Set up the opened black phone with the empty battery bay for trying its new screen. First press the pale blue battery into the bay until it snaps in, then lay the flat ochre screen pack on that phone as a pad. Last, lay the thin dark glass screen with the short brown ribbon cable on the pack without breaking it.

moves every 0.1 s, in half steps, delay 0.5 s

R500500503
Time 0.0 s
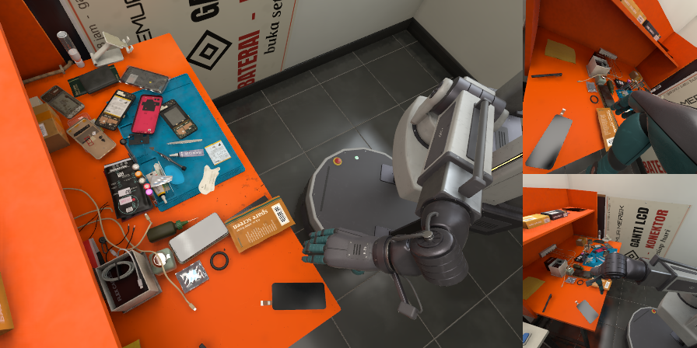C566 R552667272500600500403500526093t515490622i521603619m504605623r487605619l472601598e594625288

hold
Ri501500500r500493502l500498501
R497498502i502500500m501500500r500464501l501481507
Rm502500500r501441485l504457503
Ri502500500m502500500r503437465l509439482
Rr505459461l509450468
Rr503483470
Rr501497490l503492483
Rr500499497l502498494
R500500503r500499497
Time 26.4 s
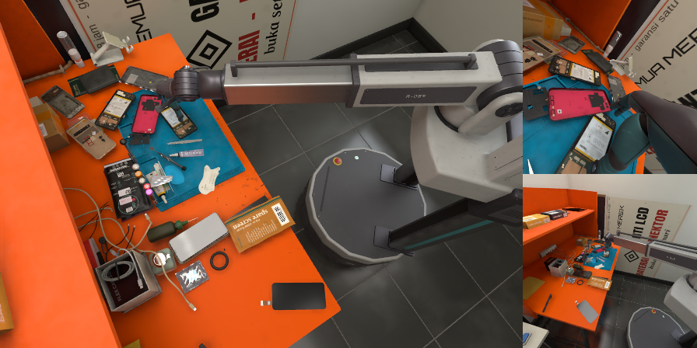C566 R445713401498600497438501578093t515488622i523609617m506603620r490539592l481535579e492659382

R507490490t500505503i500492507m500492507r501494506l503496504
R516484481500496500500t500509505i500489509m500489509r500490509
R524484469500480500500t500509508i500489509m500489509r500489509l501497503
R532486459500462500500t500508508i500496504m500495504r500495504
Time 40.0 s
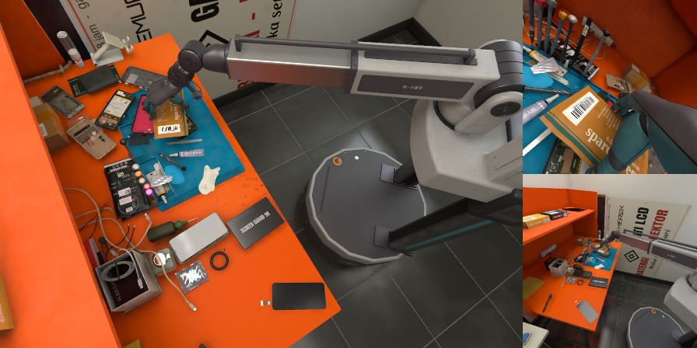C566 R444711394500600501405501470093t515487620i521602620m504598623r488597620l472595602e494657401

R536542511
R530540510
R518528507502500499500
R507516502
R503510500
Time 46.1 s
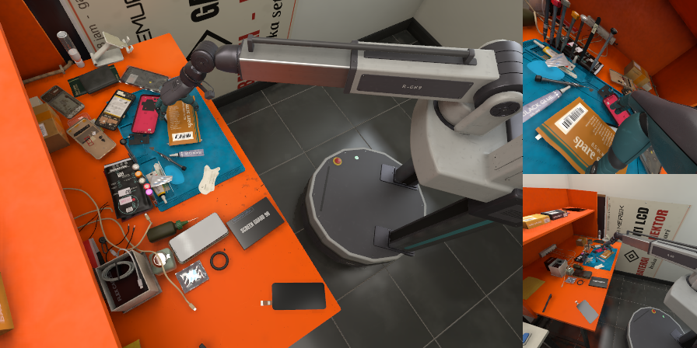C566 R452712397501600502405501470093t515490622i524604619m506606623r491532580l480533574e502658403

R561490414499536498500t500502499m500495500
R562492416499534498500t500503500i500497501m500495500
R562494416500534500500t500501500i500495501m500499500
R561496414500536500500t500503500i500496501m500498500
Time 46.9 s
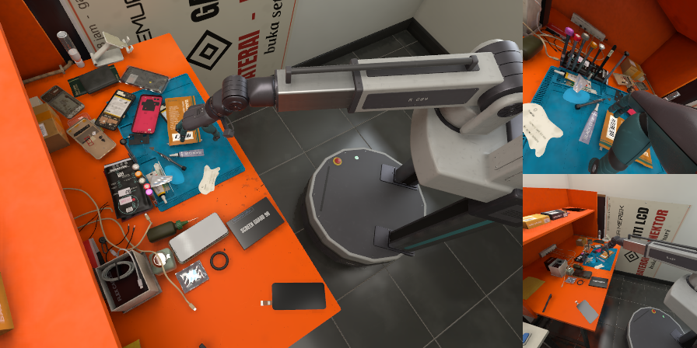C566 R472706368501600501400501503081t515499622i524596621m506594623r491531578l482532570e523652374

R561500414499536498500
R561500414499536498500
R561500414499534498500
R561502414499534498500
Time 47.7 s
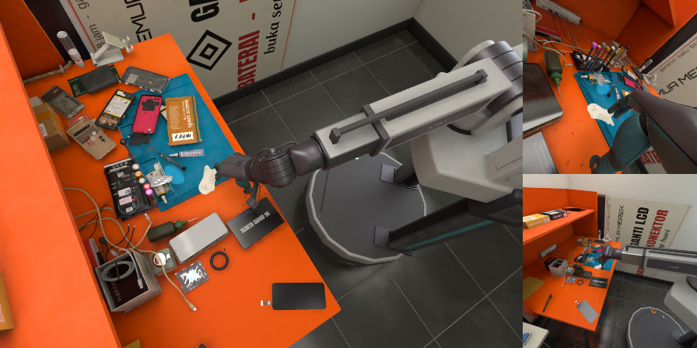C566 R499705331499600500415500553076t515502622i524593622m506593623r491531578l482532570e547651332

R561504414498536497500
R560504413498536497500
R560504413499536498500
R560506413499534498500
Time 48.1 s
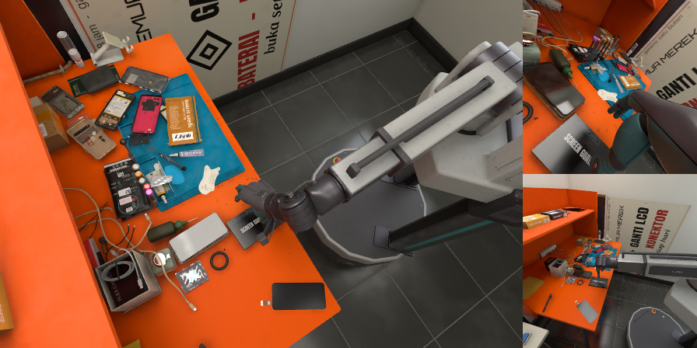C566 R512705312499600499432500573076t515502622i524593622m506593623r491531578l482532570e555652311

R561508414498534497500
R561508414498536497500
R561508414498536497500
R560510413498534497500
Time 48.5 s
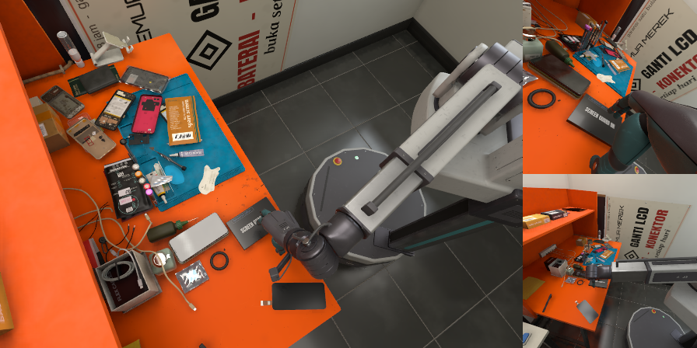C566 R525706293497600499453500588076t515502622i524593622m506593623r491531578l482532570e561652291

R558512417499532498500
R549512428499524498500
R538512444498516497500
R525514464
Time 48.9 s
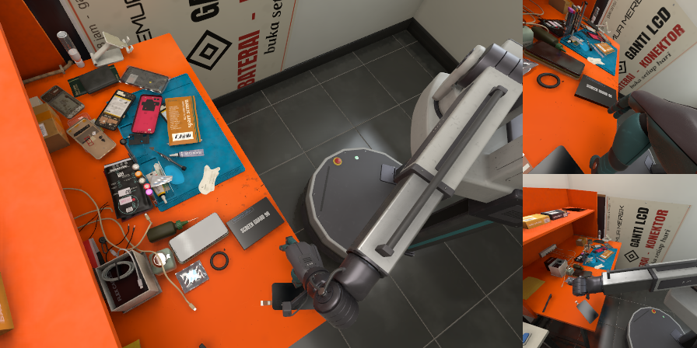C566 R538708275496600499477500597076t515502622i524593622m506593623r491531578l482532570e566654271

R513512480
R504506492
R502502499
hold
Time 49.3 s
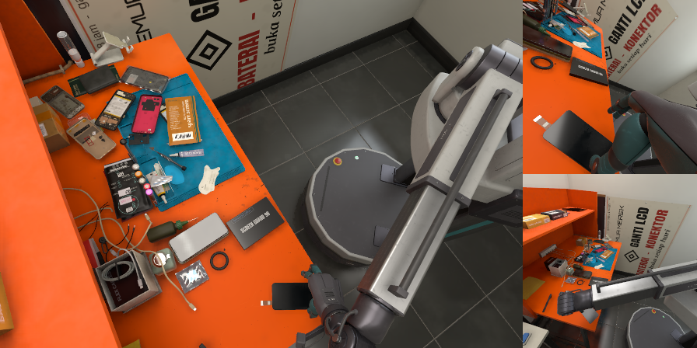C566 R550710258495600500497500600076t515502622i524593622m506593623r491531578l482532570e571656253

hold
R488508507
R476518511
R466530515
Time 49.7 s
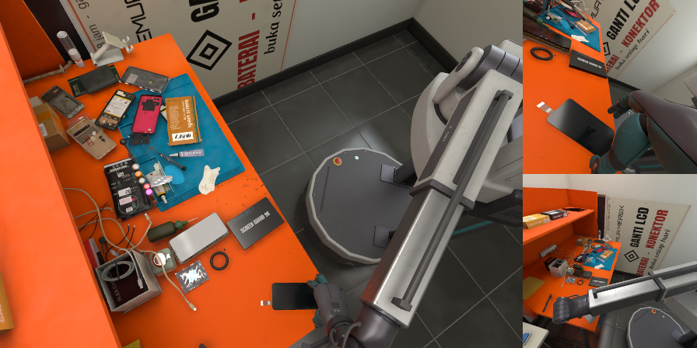C566 R553712254496600500500500600076t515502622i524593622m506593623r491531578l482532570e573658248

R463540518
R471536514
R482526509
R492516506
R495510504
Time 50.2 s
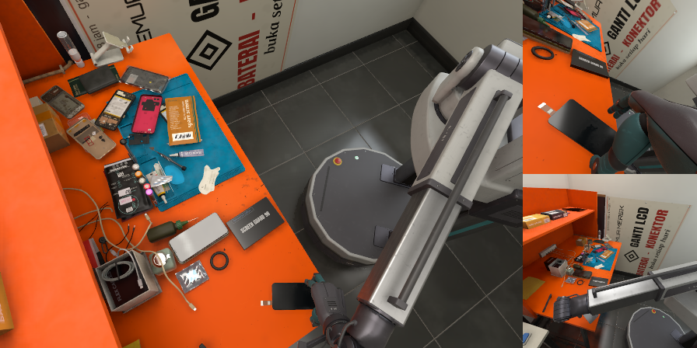C566 R552713255497600499499501600076t515502622i524593622m506593623r491531578l482532570e571659248

hold
R498502501
hold
hold
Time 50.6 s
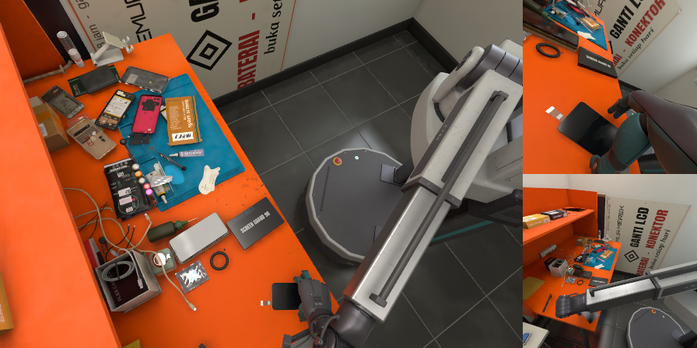C566 R545722257497600499499501600076t515502622i524593622m506593623r491531578l482532570e566666250

hold
R500500503
R500504503
R498506501
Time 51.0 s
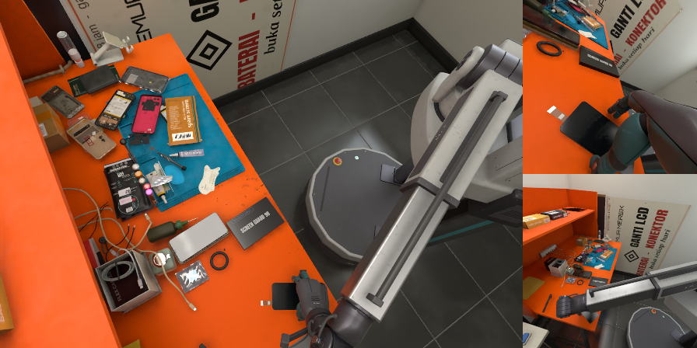C566 R545723258497600499499501600076t515502622i524593622m506593623r491531578l482532570e565667250

R498506501
R500506503
R500506503
R498506501
R498498501
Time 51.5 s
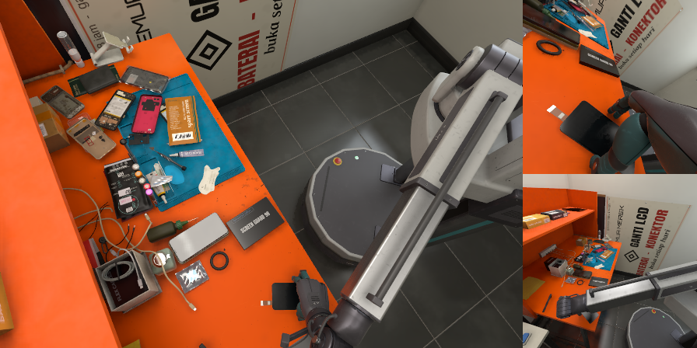C566 R545724258497600499499501600076t515502622i524593622m506593623r491531578l482532570e566668250

hold
hold
hold
hold
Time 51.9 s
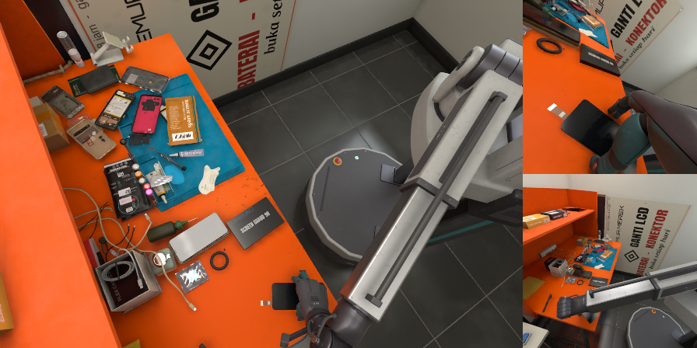C566 R545725258497600499499501600076t515502622i524593622m506593623r491531578l482532570e565669250

hold
R500500503
R500502503
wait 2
Rt500503500i500491501m500496500
Rt500507500i500487501m500493500
R498500501t500510500i500485501m500489500
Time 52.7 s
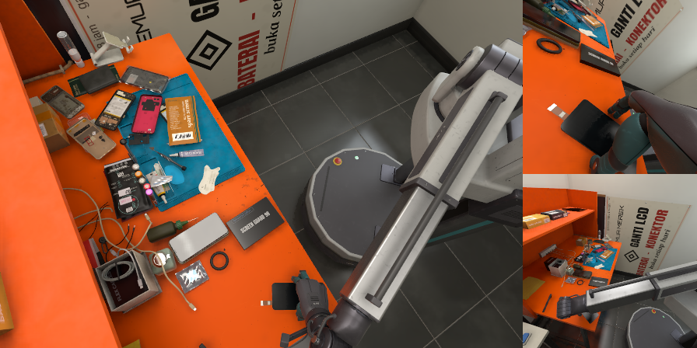C566 R545725258497600499499501600076t515502622i524593622m506593623r491531578l482532570e565669250

Rt500511500i500488500m500488500
Rt500497500i500501500m500488500
Rt500497500i500502500m500499500
Rt500503500i500499500m500497500r500500499l501500499
Rt500510499i500494499m500496499r500499496l501499497
Rt501512499i500493499m500495499l502499496
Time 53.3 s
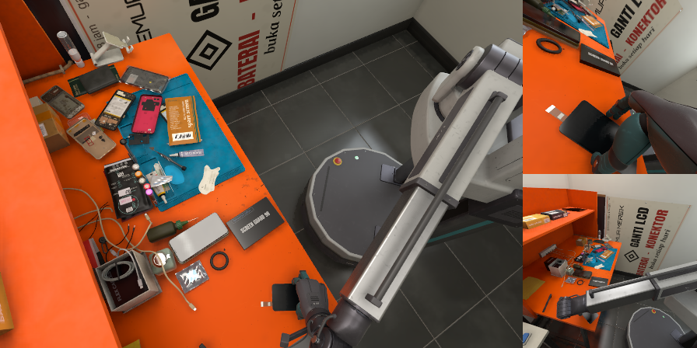C566 R545725258497600500499500600064t515507622i524582623m506588623r491531578l482532570e565669250

Rt501513499i499492500m500493499r500499496
Rt501513498i499493500m500493499r500499496l502500496
Rr500499496l502500496
Rr500499496
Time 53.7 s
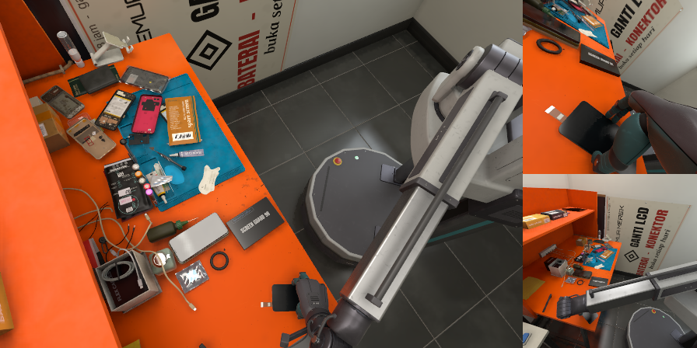C566 R545725258497600499499501600059t515507622i524581623m506581623r491531578l482532570e565669250

Rr500499496l501499496
hold
R498502504r500499496l500500497
R498498504r500499496l500500498
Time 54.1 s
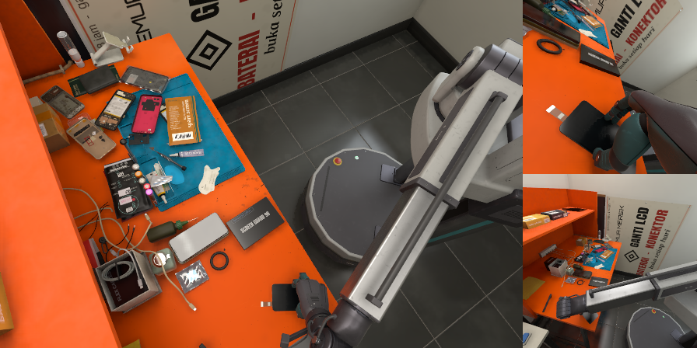C566 R545725257496600499499501600051t515511622i524575623m506579622r491530574l483531566e565669250

R498496501
R498492501r500500496l500501498
R500486503
R500482503
R498480501
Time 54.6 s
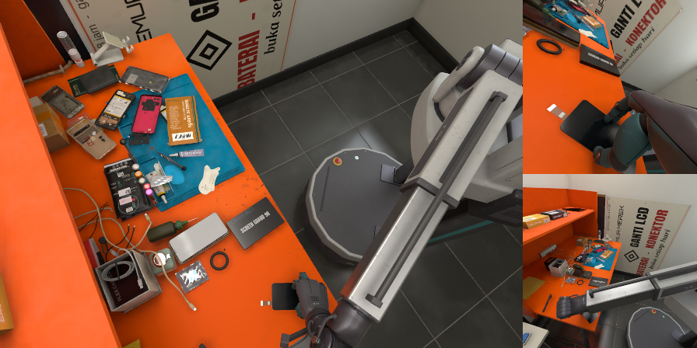C566 R545724258496600500499500600047t516514622i523571623m506581623r492528569l483530559e565669250

R498484501r500501498
hold
R500496503
hold
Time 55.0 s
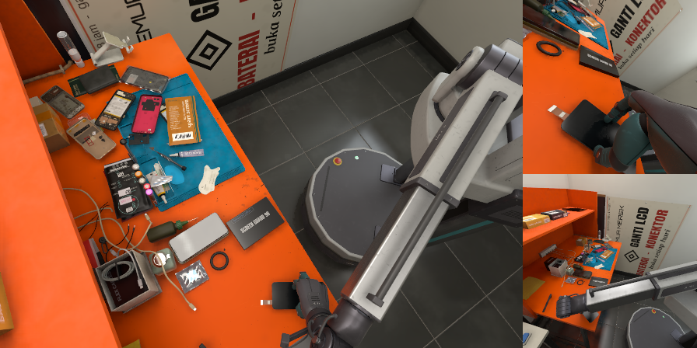C566 R545723258497600499499501600046t516515622i523570623m506582623r492528565l483531557e565667250

hold
R493490508
R488480517500498500500
R480474533500494500500
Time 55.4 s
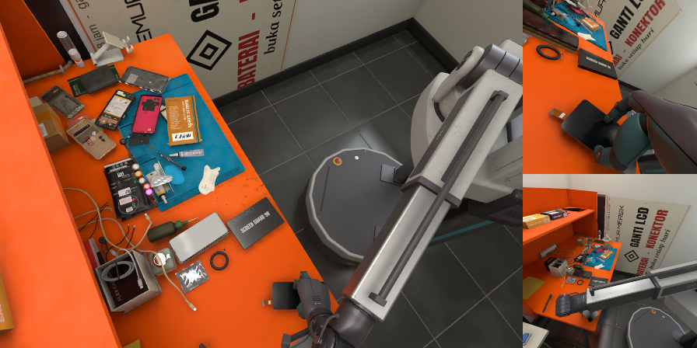C566 R545720258496600499499501600046t516515622i523570623m506582623r492529564l483531556e565665250

R470472550500490500500
R454474569500480500500
R445478584500472500500
R442480589500468500500
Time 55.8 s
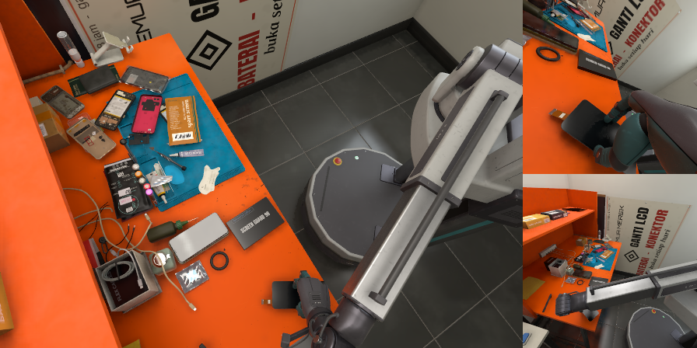C566 R544719258496600499499501600046t516515622i523570623m506582623r492529564l483531556e565664251

R442484589500466500500
R441486592501464502500
R441488592500466503500
R441490592500466503500
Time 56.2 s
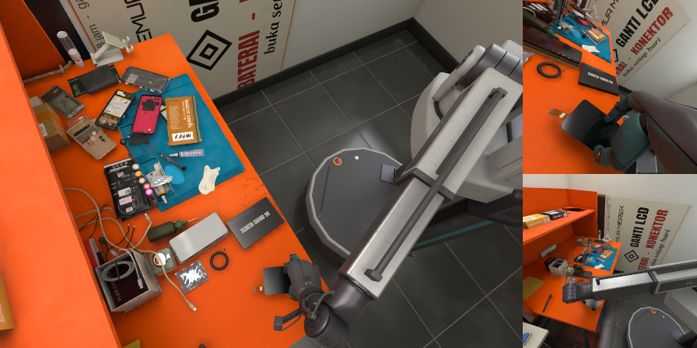C566 R536713270497600499488501599046t516515622i523570623m506582623r492529564l483531556e562659260

R440492593501466502500
R440494593501466502500
R441494592500466503500
R441494592500466503500
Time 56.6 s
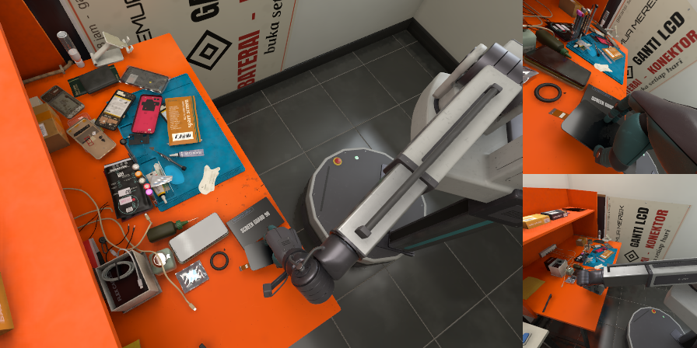C566 R526710287498600498467501594046t516515622i523570623m506582623r492529564l483531556e558656280

R440496593500466500500
R438498591500466500500
R438498591500464503500
R440498593500464503500
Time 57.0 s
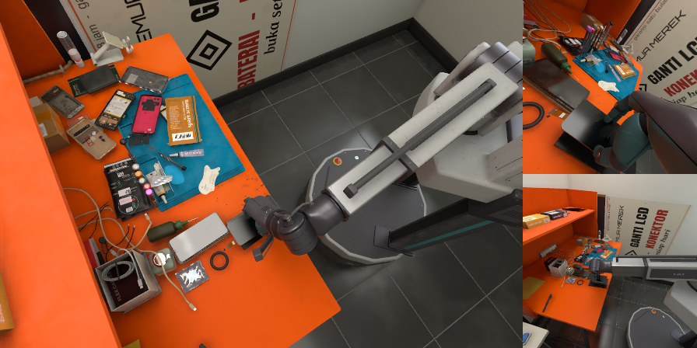C566 R512708308498600497442501581046t516515622i523570623m506582623r492529564l483531556e553654301

R441498592500466503500
R440500590500466503500
R438500591501466502500
R440500593500466500500
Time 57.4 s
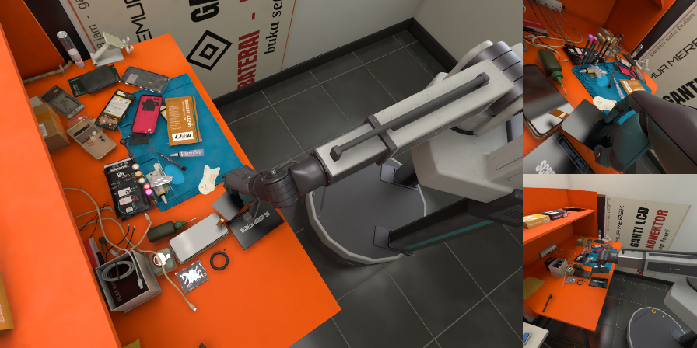C566 R499708327500600497423502564046t516515622i523570623m506582623r492529564l483531556e547653322

R440502593498466501500
R440502593500466503500
R438504591500466503500
R438504591498466501500
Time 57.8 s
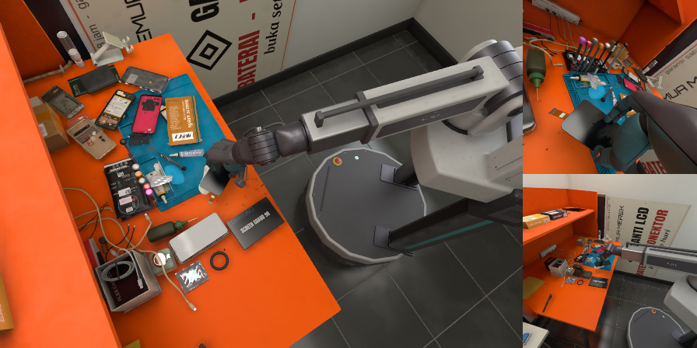C566 R487707347500600497409501542046t516515622i523570623m506582623r492529564l483531556e539653343

R441506592500468500500
R441508592501468502500
R442510589500468503500
R450512577498472501500
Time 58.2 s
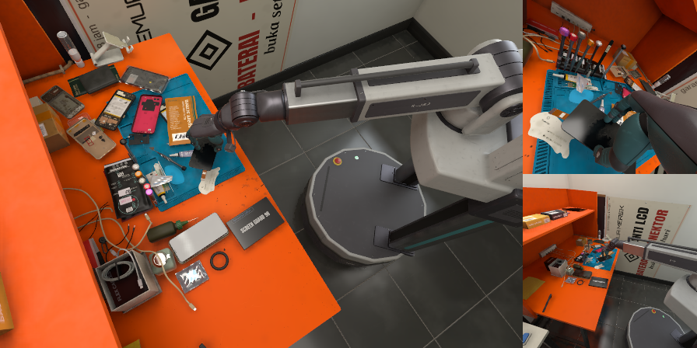C566 R476708364501600497402501521046t516515622i523570623m506582623r492529564l483531556e529654365

R461512564500480500500
R472512546500490500500
R481512532
R489512518
